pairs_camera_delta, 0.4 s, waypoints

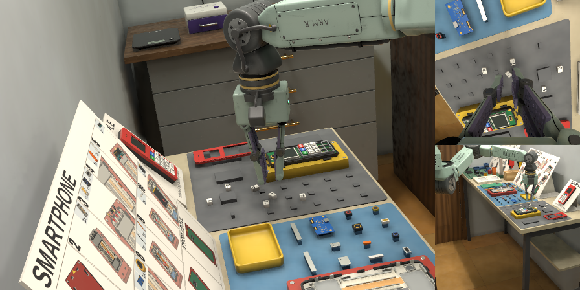R 90 41 989, 15 91 40, -97 6 22, 16. Base. Camera 1259, -14 -91 -39

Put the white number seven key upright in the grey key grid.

position x=-11 y=+31 z=-11 rotation rx=-2.0 ry=-11.7 rz=-4.6 | base forward=+0 left=+0 turn_left=+0.0
